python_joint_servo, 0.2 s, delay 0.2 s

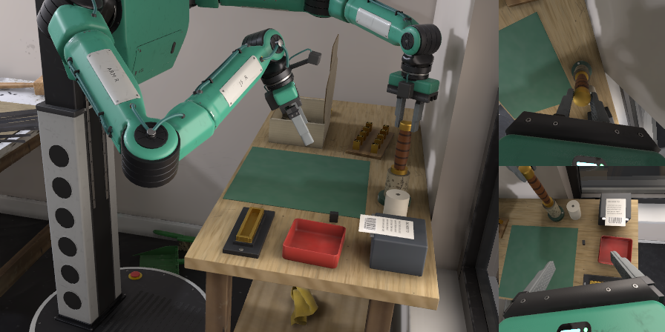R joints 57 32 -62 122 45 -94 -128, 550 -70 236, 46 19 -87, 38 -93 0, 110. L joints 89 19 -97 59 93 -83 -72, 753 135 215, 0 0 -100, 93 -38 0, 33. Torso joints 713. Base. Camera 868 -1295 716, -31 85 -42, 93 36 4
right.servo_j([0.993, 0.557, -1.081, 2.132, 0.787, -1.636, -2.240])
right.gripper.move(0.110)
left.servo_j([1.558, 0.327, -1.688, 1.036, 1.624, -1.454, -1.253])
left.gripper.move(0.033)
torso.move(0.713)
base.move(0.000, 0.000, 0.000)

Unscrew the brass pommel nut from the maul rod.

right.servo_j([0.989, 0.558, -1.085, 2.130, 0.781, -1.630, -2.241])
left.servo_j([1.565, 0.320, -1.712, 1.025, 1.642, -1.444, -0.339])
left.gripper.move(0.024)
torso.move(0.716)
